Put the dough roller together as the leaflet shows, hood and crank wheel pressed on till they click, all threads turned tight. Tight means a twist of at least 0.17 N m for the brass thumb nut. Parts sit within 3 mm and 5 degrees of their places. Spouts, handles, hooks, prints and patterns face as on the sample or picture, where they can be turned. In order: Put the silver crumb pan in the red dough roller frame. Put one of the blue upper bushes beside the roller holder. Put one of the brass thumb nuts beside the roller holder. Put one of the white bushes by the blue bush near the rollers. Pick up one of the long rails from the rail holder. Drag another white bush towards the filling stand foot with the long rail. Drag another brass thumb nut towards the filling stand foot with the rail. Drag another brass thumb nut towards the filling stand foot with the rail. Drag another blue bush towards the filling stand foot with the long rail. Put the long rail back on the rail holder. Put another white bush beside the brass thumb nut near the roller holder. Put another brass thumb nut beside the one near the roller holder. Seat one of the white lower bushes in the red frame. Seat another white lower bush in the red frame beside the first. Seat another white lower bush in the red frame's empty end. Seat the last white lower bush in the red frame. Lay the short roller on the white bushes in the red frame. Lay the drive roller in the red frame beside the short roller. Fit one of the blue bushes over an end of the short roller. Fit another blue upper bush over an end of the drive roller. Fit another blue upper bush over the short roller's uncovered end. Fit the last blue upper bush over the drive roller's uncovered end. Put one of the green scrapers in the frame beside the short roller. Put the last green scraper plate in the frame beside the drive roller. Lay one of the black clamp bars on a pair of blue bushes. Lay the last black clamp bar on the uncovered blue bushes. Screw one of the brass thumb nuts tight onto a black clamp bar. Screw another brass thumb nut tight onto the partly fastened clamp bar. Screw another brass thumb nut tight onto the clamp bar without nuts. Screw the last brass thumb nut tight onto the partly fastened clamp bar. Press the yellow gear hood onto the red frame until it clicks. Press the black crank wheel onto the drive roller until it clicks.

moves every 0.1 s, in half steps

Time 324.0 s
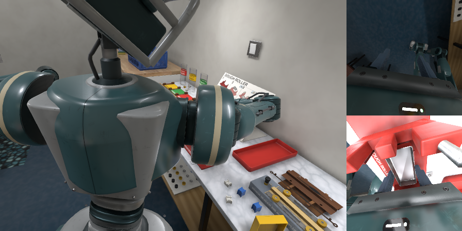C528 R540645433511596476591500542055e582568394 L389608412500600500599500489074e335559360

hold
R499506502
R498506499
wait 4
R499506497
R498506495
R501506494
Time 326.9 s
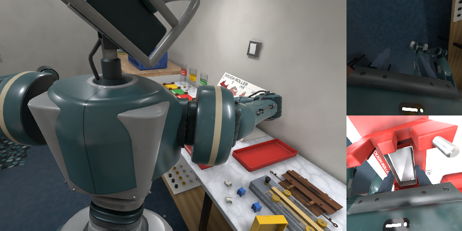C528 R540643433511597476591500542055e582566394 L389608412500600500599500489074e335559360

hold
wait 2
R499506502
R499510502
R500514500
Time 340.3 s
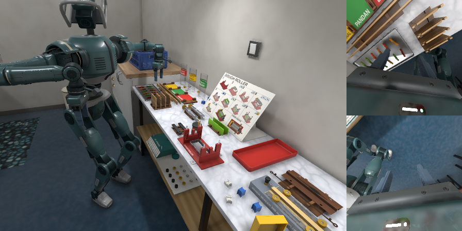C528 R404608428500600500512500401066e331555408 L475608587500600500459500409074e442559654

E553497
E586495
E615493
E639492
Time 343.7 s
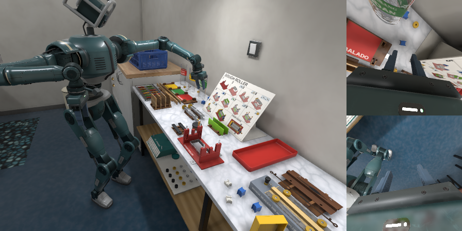C528 R404608428500600500512500401066e331555408 L557620576531595505570481431037e482548617

L518550500498492496500
L506548499
L502558500
L504566502
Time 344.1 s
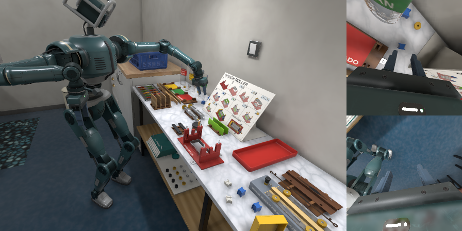C528 R403608428500600500512500401066e331555408 L559631576532595506572480434037e484553613

L506556503
L508536501
L504516500
L500506500
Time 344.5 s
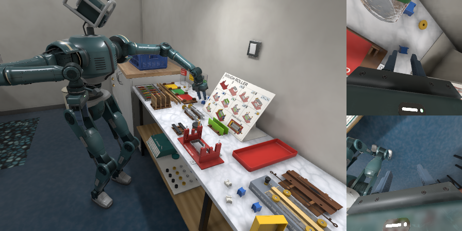C528 R404608428500600500512500401066e331555408 L560640577532595506572480434037e485558611

hold
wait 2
L502508504
L503516510
L505526511
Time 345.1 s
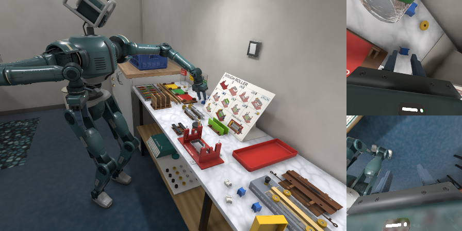C528 R404608428500600500512500401066e331555408 L561642578532595506572479434037e485559611

L508532505
L508530503
L508524501
L506512501
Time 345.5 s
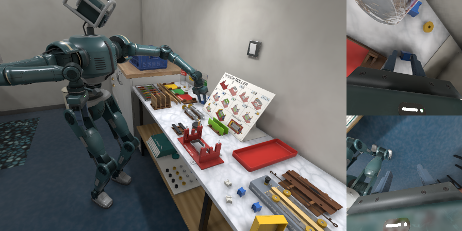C528 R404608428500600500512500401066e331555408 L562648579532595506572480434037e486562608

hold
L500504500
L500504500500500500463
hold
hold
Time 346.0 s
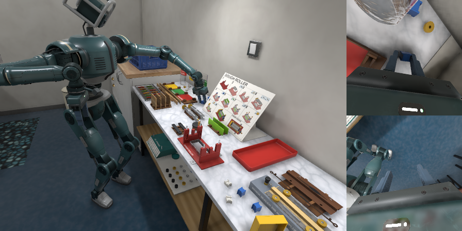C528 R403608428500600500512500401066e331555408 L562648579532595506572480433028e486563607

hold
hold
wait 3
L502488500
L500474500
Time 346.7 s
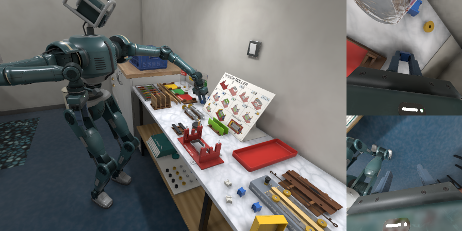C528 R404608428500600500512500401066e331555408 L562648579532595506572480433024e486562608

L494456497
L484446494
L471436487
L460432482
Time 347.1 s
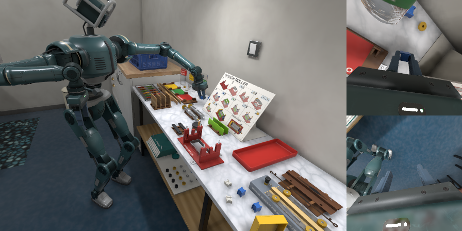C528 R404608428500600500512500401066e331555408 L559637577532595506572480433024e484556613

L463428484e483456532
L475430489e488462521
L487442493
L491456491
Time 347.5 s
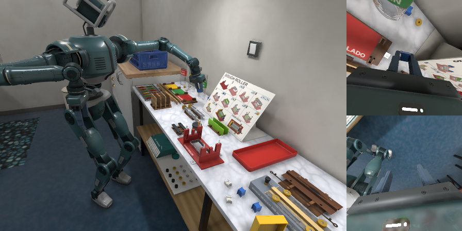C528 R403608428500600500512500401066e331555408 L554623575532594506572480434024e481549618

L485460474502500502500
L473462451504500504500
L454472417505500507500
L441486393507498509500
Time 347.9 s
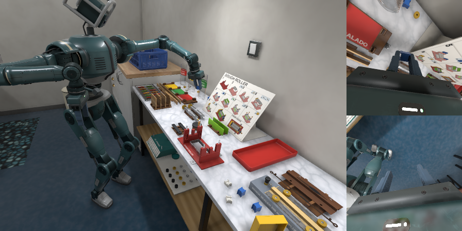C528 R404608428500600500512500401066e331555408 L548615565530595508573483433024e483545614

L434496383509498509500e526478420
L430500378509498511500
L430500380507500511500
L432504380507500511500
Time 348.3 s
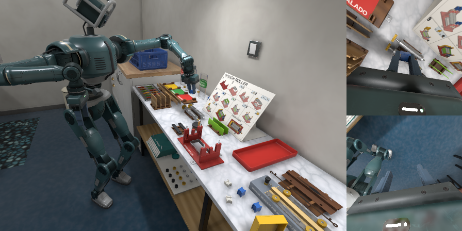C528 R404608428500600500512500401066e331555408 L533614539523596514574492433024e488542596

L437514389507498509500
L442530399507498509500
L457554425
L472576455502500502500
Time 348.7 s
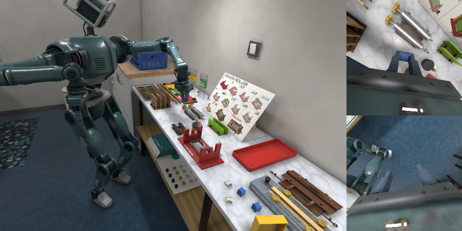C528 R404608428500600500512500401066e331555408 L522620519517597519575500434024e490545576

L488590481
L497588492
L500568498
L500542500500500500500
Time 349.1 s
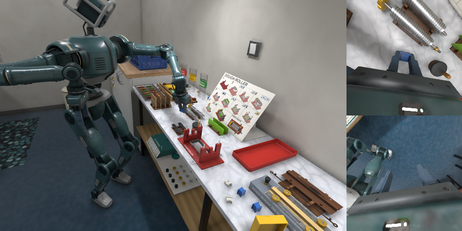C528 R404608428500600500512500401066e331555408 L520638516517597520575500434024e490555571

L500520502
hold
L500500500
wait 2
L500508500
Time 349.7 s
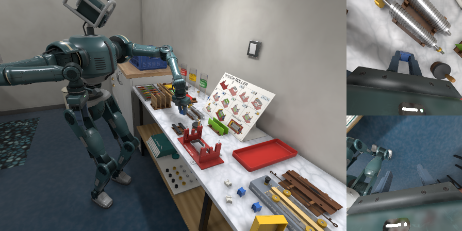C528 R404608428500600500512500401066e331555408 L520640516517597520575500434024e489556571

L500518498500498500500
L500530498502498500500
L500534498502498500500
L498530498
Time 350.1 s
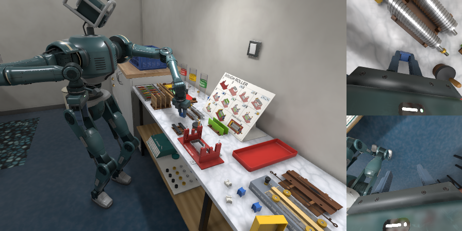C528 R404608428500600500512500401066e331555408 L520646516516596521576501435024e489560568

L500520500
L500514500
L500512500e499500492
L500508500
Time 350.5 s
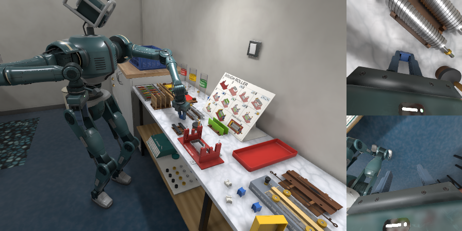C528 R403608428500600500512500401066e331555408 L520649516516596521576501435024e489561567

hold
hold
hold
L500506500500500500513
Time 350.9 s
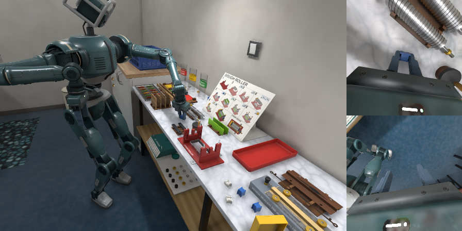C528 R403608428500600500512500401066e331555408 L520649516516596521576501435024e489561567

hold
L500504500
hold
L500496498
L498484496
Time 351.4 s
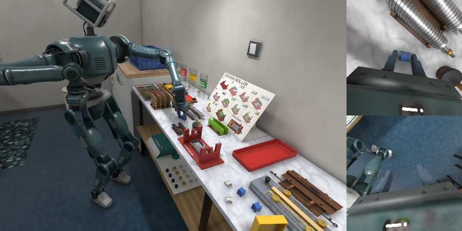C528 R404608428500600500512500401066e331555408 L520649516516596521576501435037e489561567

L495458491
L491432491
L491408491
L496390498
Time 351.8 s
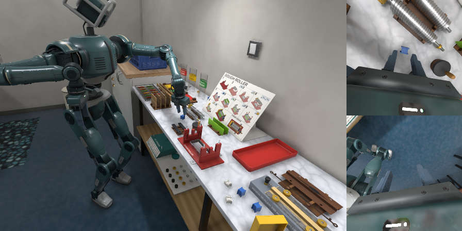C528 R404608428500600500512500401066e331555408 L518636514517596521576501435037e489554568

L500390518502500498494
L499410544502500496500
L498440578503502494500
L499470610503502492500
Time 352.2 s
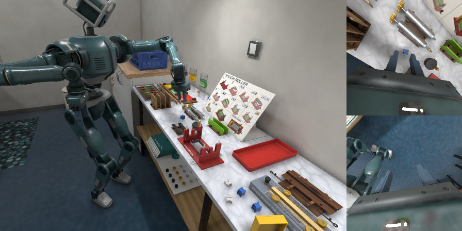C528 R404608428500600500512500401066e331555408 L518617522520596522576499434031e489542580

L498490633505502490500
L497498642505504490500e477484624
L497498642505504488500
L498498640505504488500
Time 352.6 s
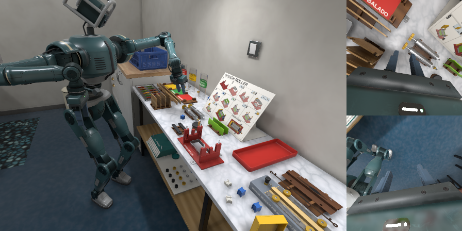C528 R404608428500600500512500401066e331555408 L518616551527593523574495432031e485539607

L497500642505502488500e445524627
L497500642505502488500e430538628
L497500642505504488500e415546624
L497498642507504491500e401556616
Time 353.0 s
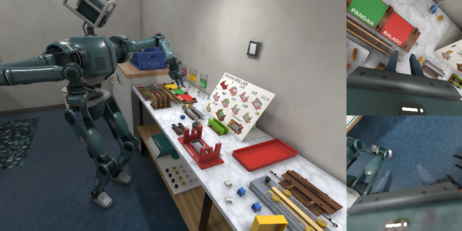C528 R404608428500600500512500401066e331555408 L517615581536590525571491430031e470545634

L495498644507502491500e389558603
L497498646507502489500
L497500644505502488500
L495500642505502488500
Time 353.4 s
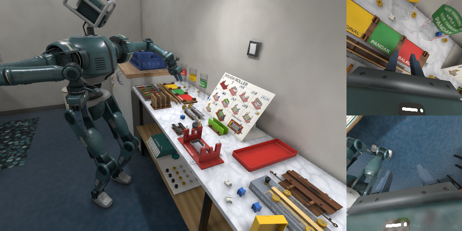C528 R404608428500600500512500401066e331555408 L516615611543586528569489428031e445558653

L495500642507502489500e377552538
L495498642507502489500e385544524
L496504638505502488500e400536512
L495514628505502490500e417526505
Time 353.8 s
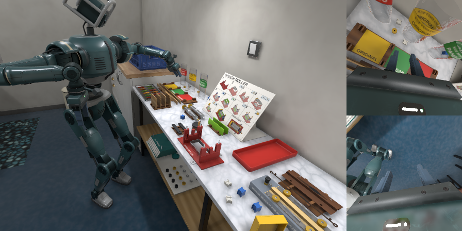C528 R404608428500600500512500401066e331555408 L515615640551581530566486426031e421567659

L498528600505502492500e448516501
L499542564503502494500e472508499
L501550530e492504499
L501550512e500504500
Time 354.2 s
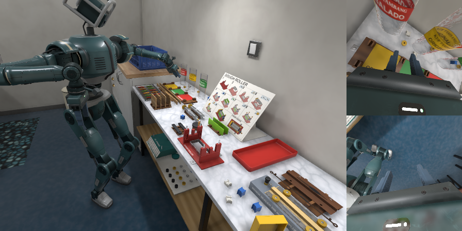C528 R404608428500600500512500401066e331555408 L515623656554578530565484425031e413569659

L513552507e518502500
L529562513e544494499
L546562521e566472499
L557552528e585458495
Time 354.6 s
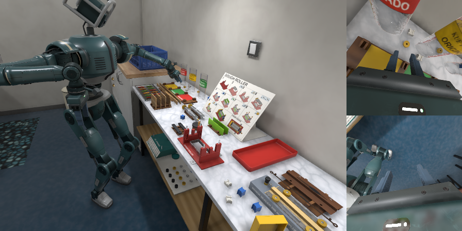C528 R404608428500600500512500401066e331555408 L520635659554578531565484425031e422567658

L556538526e581458490
L538528518e564470488
L519518508e537482492
hold
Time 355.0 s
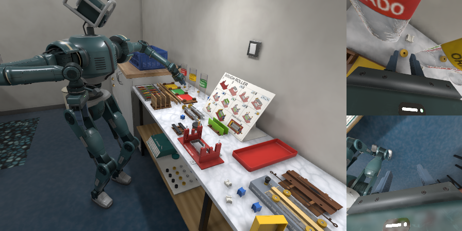C528 R404608428500600500512500401066e331555408 L529642663554578531565485425031e435561656

L502500500
hold
hold
hold
L502506502502504498500
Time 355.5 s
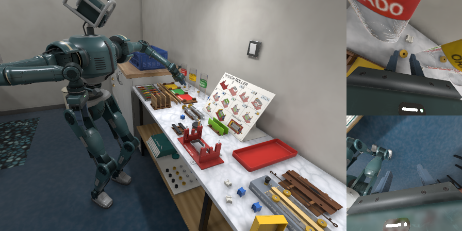C528 R404608428500600500512500401066e331555408 L529642663554578530565484425031e436560656

L506512503502506498500
L510520505500508500500
L513524507500506500500e531490491
L511522507500504500500e531488491
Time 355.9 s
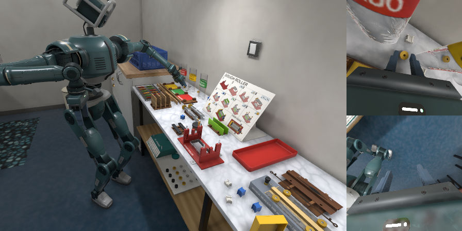C528 R404608428500600500512500401066e331555408 L531646664556578529561485422031e439559655

L510514503e523492492
L506506503
hold
hold
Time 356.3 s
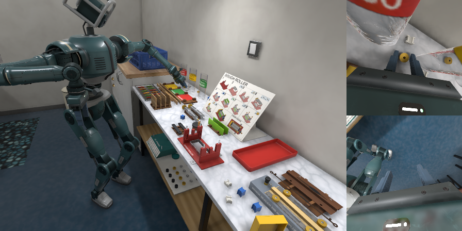C528 R404608428500600500512500401066e331555408 L532648665556578528560485422031e442558654

hold
L500500500500500500469
hold
hold
hold
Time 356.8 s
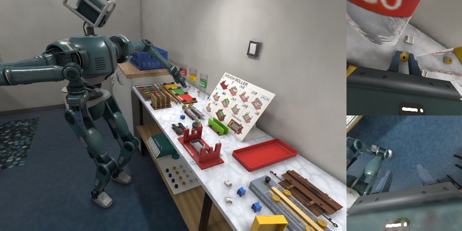C528 R404608428500600500512500401066e331555408 L532648665556578528560485422022e442558654

hold
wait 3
L496488498
L490474495
L477454490e454494517
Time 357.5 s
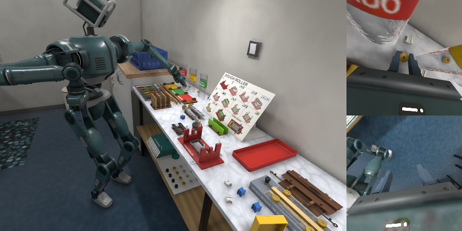C528 R404608428500600500512500401066e331555408 L531645664556578528560485422022e440558655

L463440484e435492521
L452432479
L446430476
L450428477
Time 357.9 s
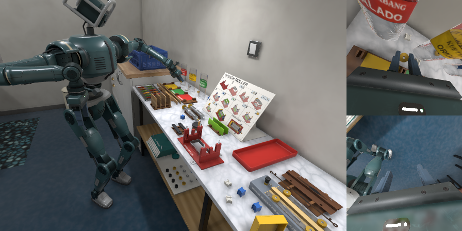C528 R404608428500600500512500401066e331555408 L522631660556578528560485422022e425557659

L458430482
L475442487
L489456491
L497466476e496504500
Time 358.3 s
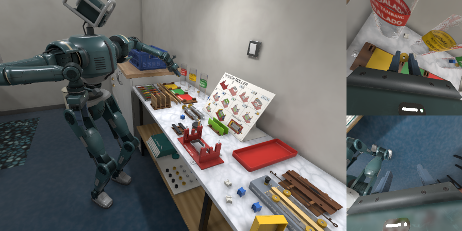C528 R403608428500600500512500401066e331555408 L516619657556578528560485422022e415555660

L499470452502500502500e506506501
L501478416e526504499
L500490387504498502500e553502495
L500498367504498502500e577502490
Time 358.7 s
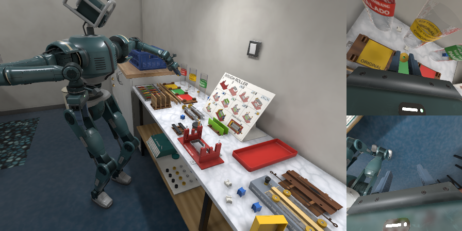C528 R404608428500600500512500401066e331555408 L516614641555578530561487422022e421556660

L498500361504498504500e596502482
L499502357504498504500e616502470
L499502359504498504500
L499502359
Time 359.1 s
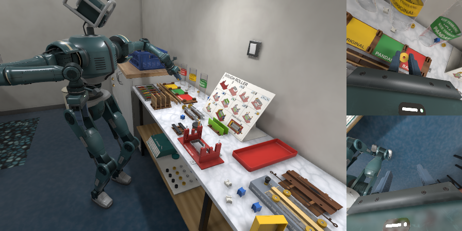C528 R404608428500600500512500401066e331555408 L515614611553578533562491422022e444556653

L499500359504498502500
L497500357504498504500e631496403
Re500496500 L499500359504498504500e620492388
L499500359504500504500e608494374
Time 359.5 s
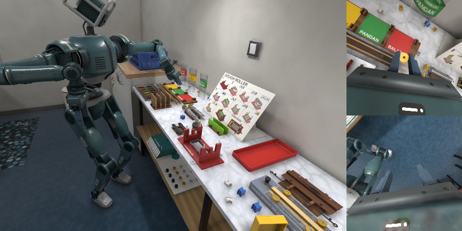C528 R404608428500600500512500401066e331554408 L515614582550579536564494423022e471556634

L497500359504500502500
L497500357502500502500
L497504357502500504500
Re500500498 L496512365502500504500e541484353
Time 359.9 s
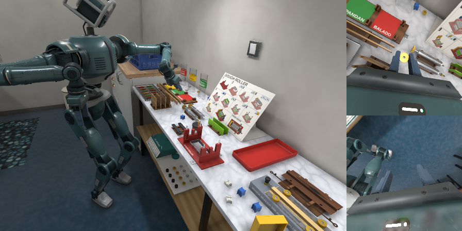C528 R404608428500600500512500401066e331555408 L515615552548579538565498424022e487557605

L497524377504500502500e526484364
L499548409502500500500e511512397
L498578441500500502500e501542428
L501592474e498546462
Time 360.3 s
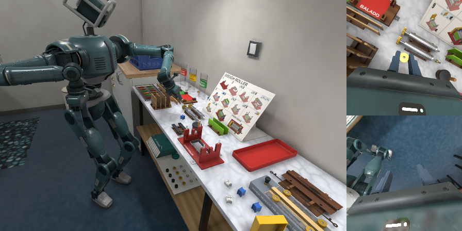C528 R404608428500600500512500401066e331555408 L514624532547579541565500424022e490558582

L501590492
L500570500
L498544498
L500522500
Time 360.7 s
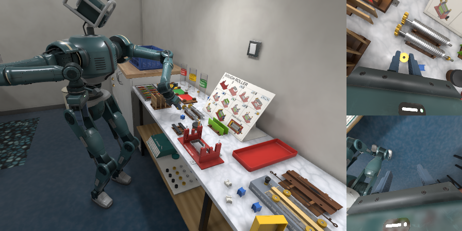C528 R404608428500600500512500401066e331555408 L514639531547579540565500424022e490566578

hold
hold
hold
hold
L500506500502498500500
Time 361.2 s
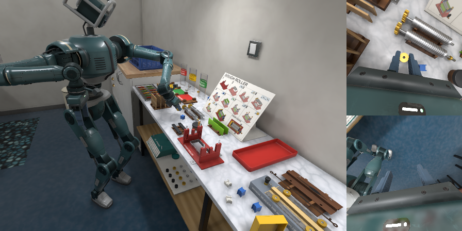C528 R404608428500600500512500401066e331555408 L514640531547579540565500424022e489566578

L500516500504498500500
L500528500506500499500
L500532500
L500528500502500498500
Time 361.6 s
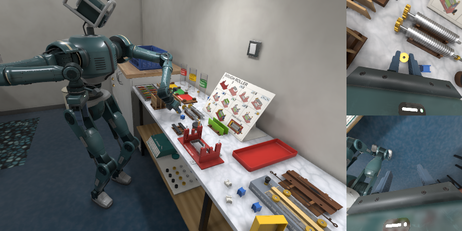C528 R404608428500600500512500401066e331555408 L514646531547577543565502424022e489569575

L502518500
L500514498
L500512498
L500508500
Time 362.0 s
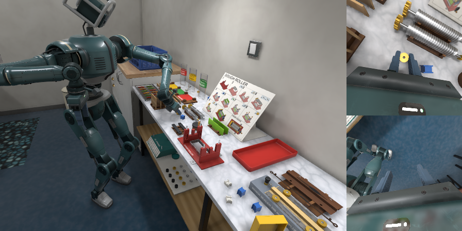C528 R403608428500600500512500401066e331555408 L515648531548576543566502425022e488571574

hold
hold
L500508500500500502510
L500508500500500502509
L500506500
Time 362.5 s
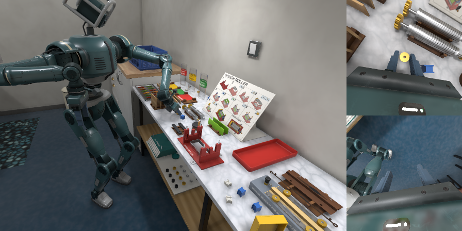C528 R403608428500600500512500401066e331555408 L514648531547576544566503425031e488571574

hold
L498500496
L493490491
L486470484
L478446478
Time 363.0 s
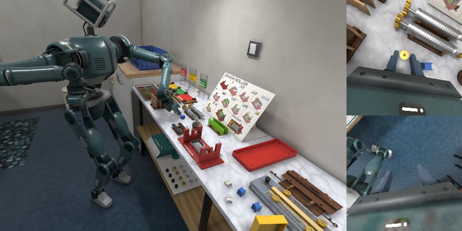C528 R404608428500600500512500401066e331555408 L513646530547577543566503425031e488570573

L478422480
L487398489
Re500500498 L497392508500500500503e508418519
L505404529500502500500e506412537
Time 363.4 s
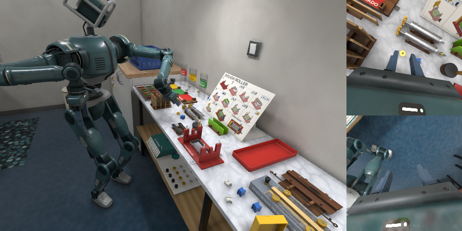C528 R404608428500600500512500401066e331555408 L510626528547577543565502424034e490558574

L510430559500506500500e502430562
L515458590500508502500e497460602
L519480613500510502500e489480628
L521490625500512500500e476484636
